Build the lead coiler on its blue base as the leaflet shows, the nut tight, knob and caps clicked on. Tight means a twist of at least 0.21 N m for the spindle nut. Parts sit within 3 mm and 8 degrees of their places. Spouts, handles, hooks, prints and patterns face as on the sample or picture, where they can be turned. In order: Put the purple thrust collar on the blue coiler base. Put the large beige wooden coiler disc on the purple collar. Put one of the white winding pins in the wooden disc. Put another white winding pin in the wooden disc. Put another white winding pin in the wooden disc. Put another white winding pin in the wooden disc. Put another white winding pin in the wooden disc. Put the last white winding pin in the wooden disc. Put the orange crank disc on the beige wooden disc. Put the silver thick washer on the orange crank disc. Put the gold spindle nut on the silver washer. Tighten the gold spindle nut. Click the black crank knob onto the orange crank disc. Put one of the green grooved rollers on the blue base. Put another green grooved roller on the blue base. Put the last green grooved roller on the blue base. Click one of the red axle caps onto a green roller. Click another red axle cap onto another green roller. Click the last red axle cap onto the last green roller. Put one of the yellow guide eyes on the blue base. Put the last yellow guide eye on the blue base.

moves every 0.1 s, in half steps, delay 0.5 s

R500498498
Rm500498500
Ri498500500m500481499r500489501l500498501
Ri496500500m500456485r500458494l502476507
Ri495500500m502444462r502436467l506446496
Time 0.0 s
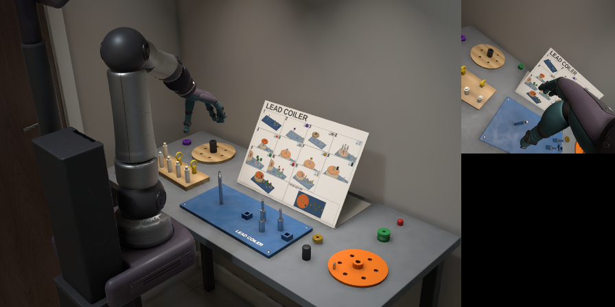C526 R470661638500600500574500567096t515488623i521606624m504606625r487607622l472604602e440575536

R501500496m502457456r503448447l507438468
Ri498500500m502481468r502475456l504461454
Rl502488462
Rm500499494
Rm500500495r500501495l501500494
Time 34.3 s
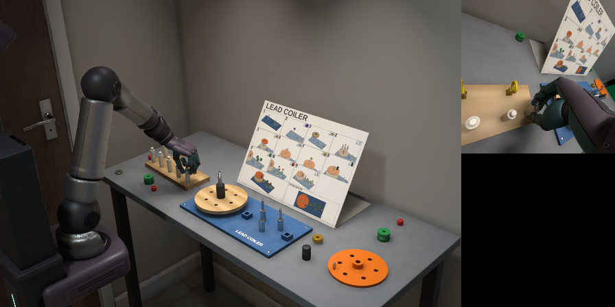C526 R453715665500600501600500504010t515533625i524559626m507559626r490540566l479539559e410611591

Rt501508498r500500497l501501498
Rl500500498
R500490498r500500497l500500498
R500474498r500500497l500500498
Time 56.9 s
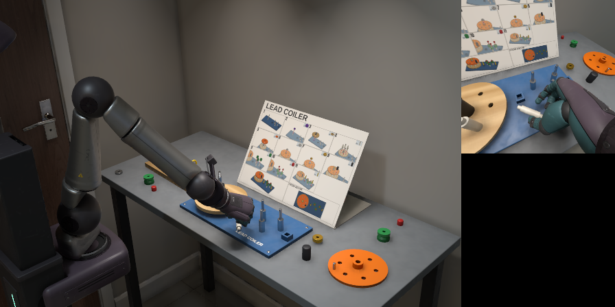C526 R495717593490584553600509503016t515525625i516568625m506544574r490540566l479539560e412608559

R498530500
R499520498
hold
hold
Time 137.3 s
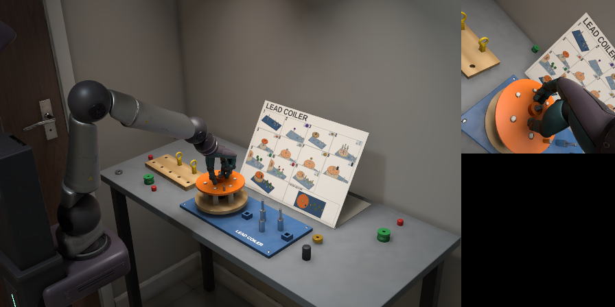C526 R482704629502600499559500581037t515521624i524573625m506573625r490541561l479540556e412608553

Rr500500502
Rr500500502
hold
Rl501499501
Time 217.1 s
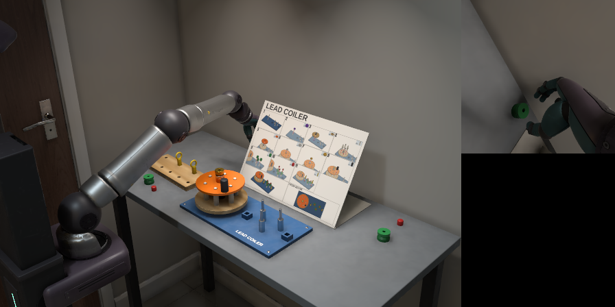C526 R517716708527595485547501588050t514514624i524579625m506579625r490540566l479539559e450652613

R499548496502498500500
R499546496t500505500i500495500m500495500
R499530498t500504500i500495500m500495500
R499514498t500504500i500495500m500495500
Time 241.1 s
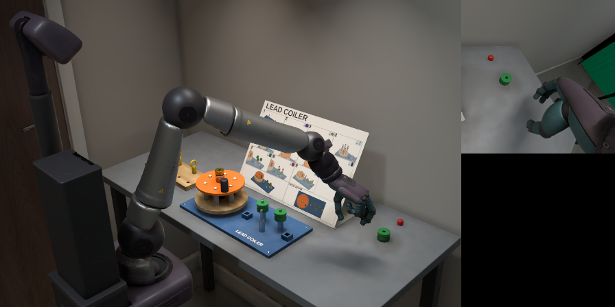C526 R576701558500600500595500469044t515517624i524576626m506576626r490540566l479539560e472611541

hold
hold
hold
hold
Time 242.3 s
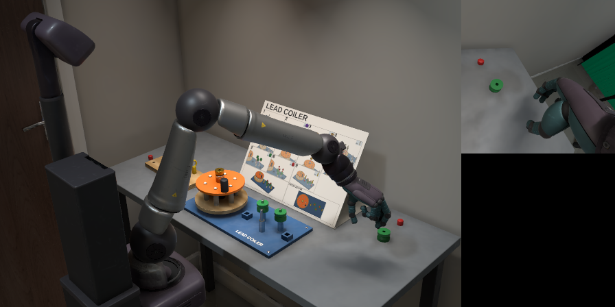C526 R580700556500600500596500473048t515515624i524578626m507578626r490540566l479539560e475611539

R567566575502456499500
R547558552502462499500
R528544529502470499500
R510526511500482498500
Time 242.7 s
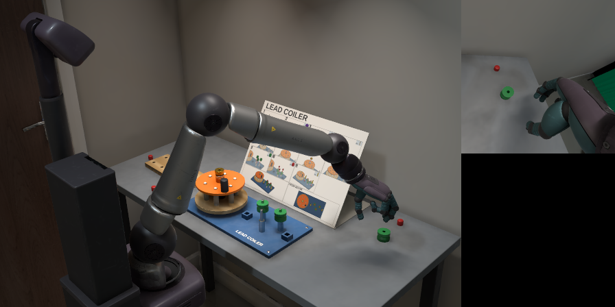C526 R591705567500600499600500498049t515515624i524579626m507579626r490540566l479539560e485616538

R501510502500490498500
R498502501
hold
hold
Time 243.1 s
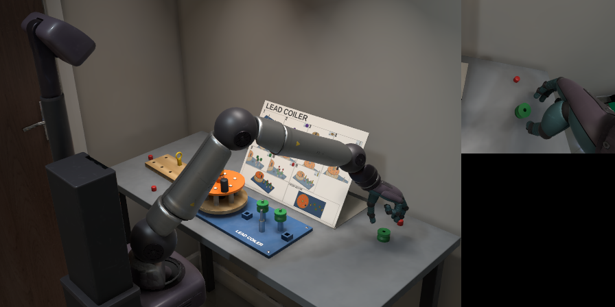C526 R599715576500600500598500519049t515515624i524579626m507579626r490540566l479539560e498625537

hold
hold
hold
hold
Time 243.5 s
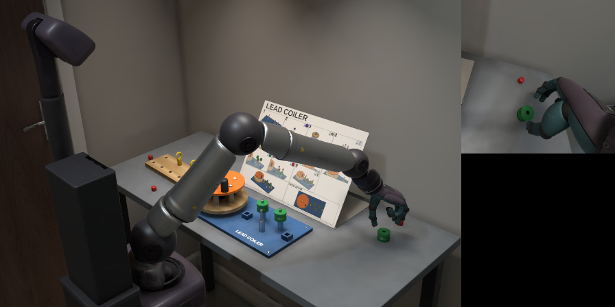C526 R599716577500600500598500522049t515515624i524579626m507579626r490540566l479539560e499626536

R496518499
R496536501t500506500i500494500m500495500
R496550501
R496546499i500494500m500494500
R498530500500500500500t500504500i500494500m500494500
Rt500504500i500494500m500494500
Rt500504500i500493500m500494500
Rt500504500i500493500m500494500
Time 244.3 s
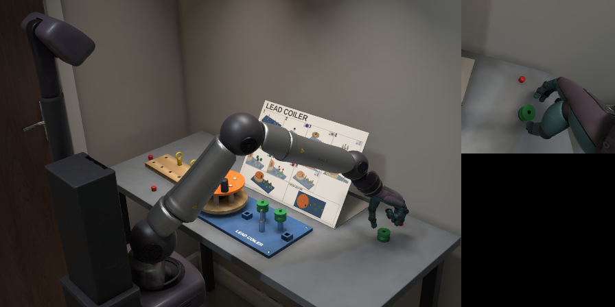C526 R599720577500600500598500522042t515518624i524575626m507575626r490540566l479539560e500627537

Rt500503499i499498499m500498499
Rt501509498i499497498m499497498r500501498l500500498
Rt501515497i499495498m499496498r500500497l501500497
Rt501516497i499493499m499494498
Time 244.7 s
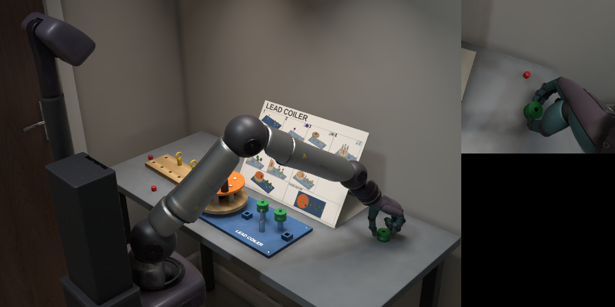C526 R599724577500600500598500522032t515522625i524568626m507569626r490540566l479539560e502628537

Ri499492499r500500497l501501497
Ri499491498m500493498r500500497
Rl501500498
Rr500500497l500500498
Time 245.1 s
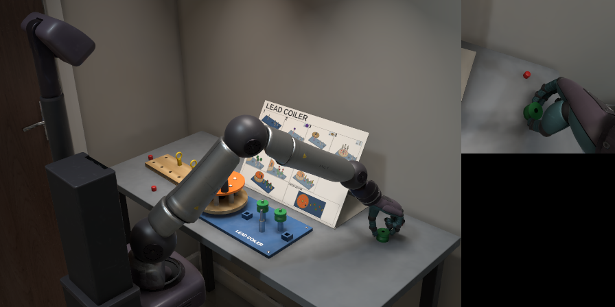C526 R599725577500600500598500522030t515523624i524567625m506568625r490540564l479539558e502628537

R498492500500502500500
R498478500500504500500r500501497l500500498
R490462500500512500500
R479450501500524500500l500501498
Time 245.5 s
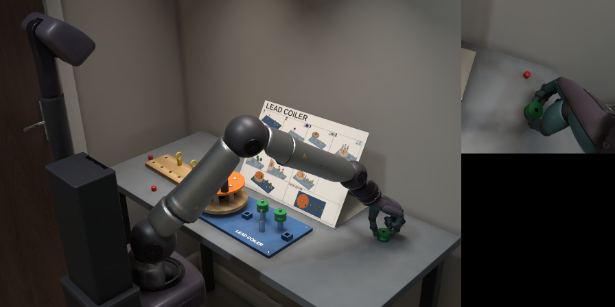C526 R599724577500600500598500522029t515523624i524567626m506568625r490540561l479540555e502628537

R455444506500536500500r499501498e442460546
R427438512500544500500e420450553
R400440514500548500500
R381444517500546500500r500502499l500501499
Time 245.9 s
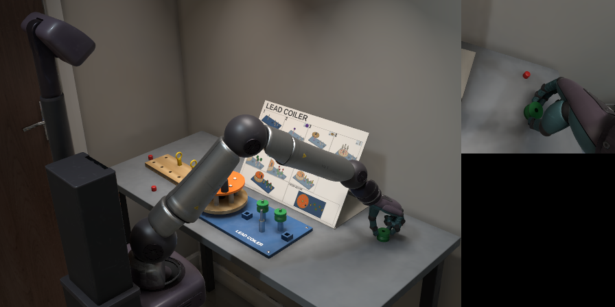C526 R599722577500600500598500519029t515523624i524567626m506568625r491540558l479540553e500627538

R368452519500540500500
R362458519500536500500
R360462519498532501500
R358466518498530501500
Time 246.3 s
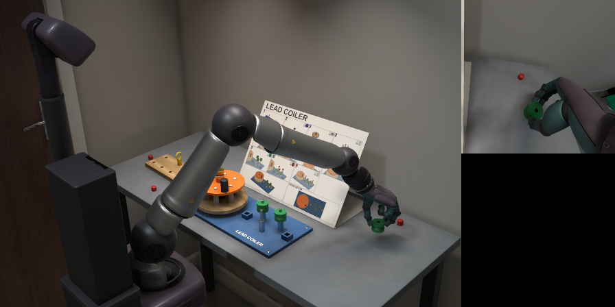C526 R591714578500600500600500501029t515523624i524567626m506568625r490541556l478541552e488619546

R358470518498528501500
R358472520500528502500
R358474520500528502500
R358476520500530502500
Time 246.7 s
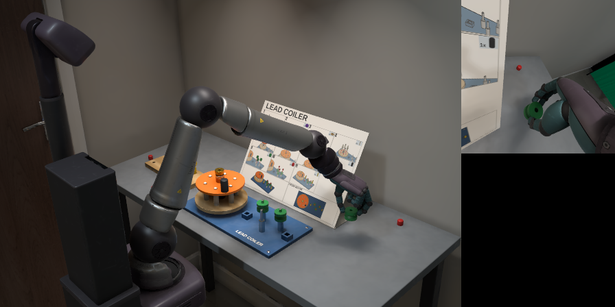C526 R570706581501600501597500477029t515523624i524567626m506568625r490543556l478542551e470611549

R358480520500534502500
R360482519500538502500
R377490517500542502500
R400500514500546502500
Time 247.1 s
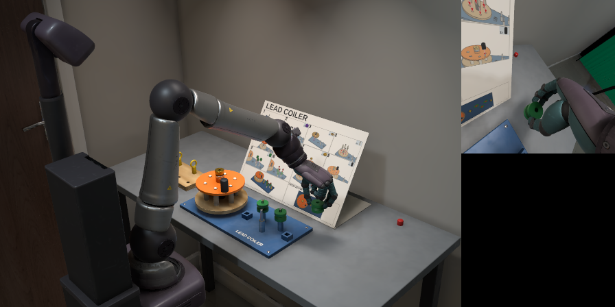C526 R544700585501600501591500459029t515523624i524567626m506568625r490543556l478542551e455607544

R434512509498540501500
R464522506498530501500
R485524501500516502500
R494518499500508502500
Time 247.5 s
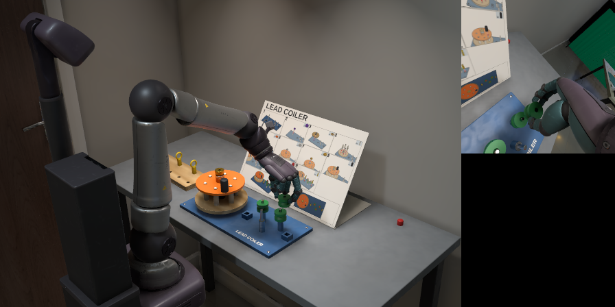C526 R523697587501600501583500444029t515523624i524567626m506568625r490543556l478542551e448605539

R499508498
Rt502515497
hold
hold
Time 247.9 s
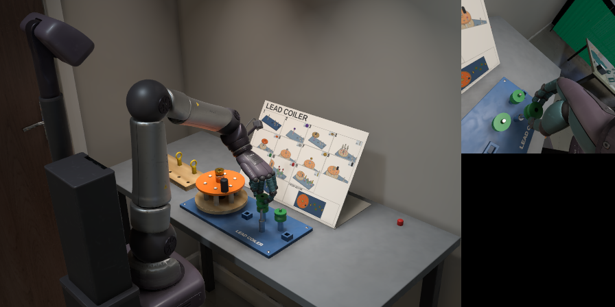C526 R513700589501600500568499427029t515523624i524567626m506568625r490543556l478542551e449606542

hold
hold
hold
R501500496
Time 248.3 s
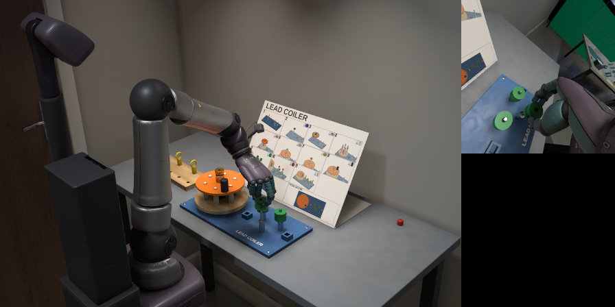C526 R512701589500600500567500426029t515523625i524567626m506568625r490543556l478542551e450606543

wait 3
R502500499502500500500
R502504499
R502506499
R500506498
R500508498
R500512498
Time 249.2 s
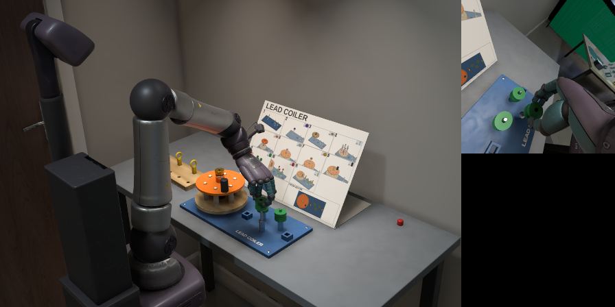C526 R513701589500600500567500426029t515523625i524567626m506568625r490543556l478542551e450606543

R499520498
R499528498
R499536498
R500540498
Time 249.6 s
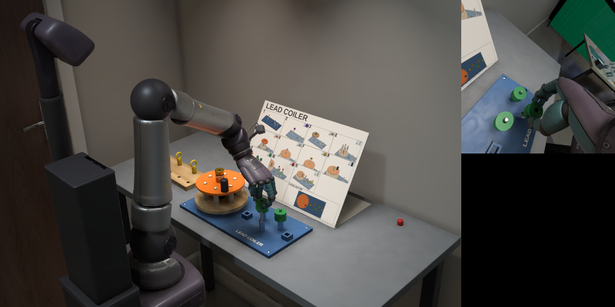C526 R513703589500600500567500426029t515523625i524567626m506568625r490543556l478542551e450606543

R500536498
R500528498
hold
hold
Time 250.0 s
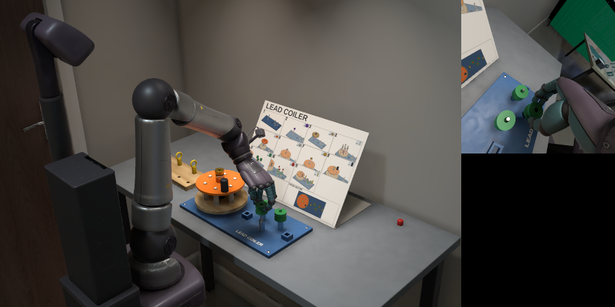C526 R513707589500600500567500426029t515523625i524567626m506568625r490543556l478542551e451606545

hold
hold
Rt502508499i499496499m500497499
Rt499500500i500499500m500499500
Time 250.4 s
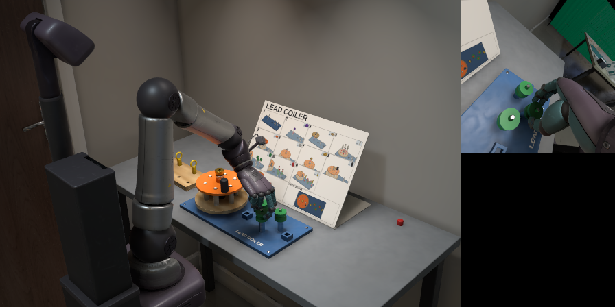C526 R513712589500600500567500426029t514523625i524566626m506568625r490543556l478542551e453607548

Rt500498500i500502500m500502500
Rt500496500i500504500m500504500
Rt501494500i500510500m500508500r500499502l500499501
Rr500497503l501497503
Rt501498500i500505500m500504500r500498506l501498505
Rt500501500r500499504
Rr500500503
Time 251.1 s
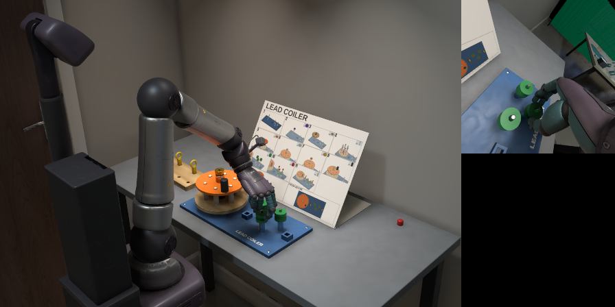C526 R513712589500600500567500426033t514521625i524568626m506569626r490543556l478542551e453607548

Rr500500502l500501503
R500490498r500500502
R500472498r500500502l500500502
R502458499500494500500t500506500i499493500m500495500r500500503l500499502
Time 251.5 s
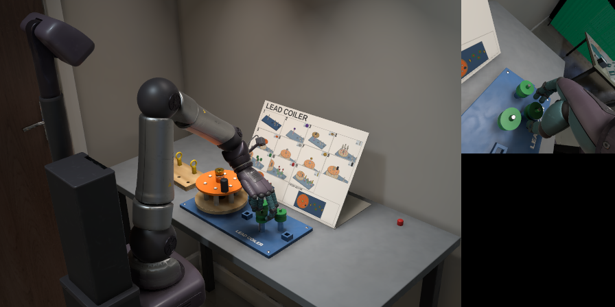C526 R513712589500600500567500426045t515517625i524576626m506576626r490541561l479539555e453607548

R507456497500480500500
R521462499500468500500m500495500
R537468498500458500500t500506499i500497499m500497499
R562470500500454500500t500501500i500500499m500499500
